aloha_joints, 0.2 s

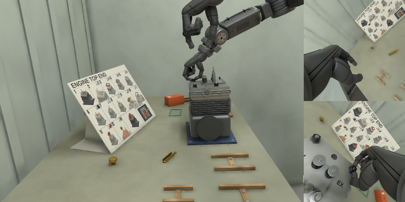R joints 74 43 -97 83 59 -38 34, 614 -182 948, 0 0 -100, 93 37 0, 4, tips 9 28 91, 16 51 93, 6 37 53, -8 36 47, -18 35 43. L joints 88 78 -84 133 61 -73 60, 454 269 1136, 0 0 -100, -100 0 0, 14, tips 12 -21 104, 13 -59 106, 5 -37 62, -8 -33 55, -18 -33 50. Torso joints 835. Base. Camera 287 857 1184, 43 -86 -27, -90 -43 -8
[1.539, 1.353, -1.465, 2.323, 1.064, -1.276, 1.039, 0.18, 0.012, -0.021, 0.104, 0.013, -0.059, 0.106, 0.005, -0.037, 0.062, -0.008, -0.033, 0.055, -0.018, -0.033, 0.050, 1.296, 0.743, -1.695, 1.452, 1.034, -0.658, 0.596, 0.04, 0.009, 0.028, 0.091, 0.016, 0.051, 0.093, 0.006, 0.037, 0.053, -0.008, 0.036, 0.047, -0.018, 0.035, 0.043, 0.835, 0.000, 0.000, 0.000]

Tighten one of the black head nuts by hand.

[1.539, 1.357, -1.465, 2.324, 1.065, -1.273, 1.037, 0.18, 0.012, -0.021, 0.104, 0.012, -0.059, 0.105, 0.005, -0.037, 0.063, -0.008, -0.033, 0.055, -0.018, -0.033, 0.049, 1.300, 0.743, -1.698, 1.449, 1.061, -0.647, 0.552, 0.09, 0.009, 0.025, 0.091, 0.016, 0.053, 0.093, 0.006, 0.037, 0.054, -0.009, 0.035, 0.047, -0.018, 0.035, 0.042, 0.835, 0.000, 0.000, 0.000]
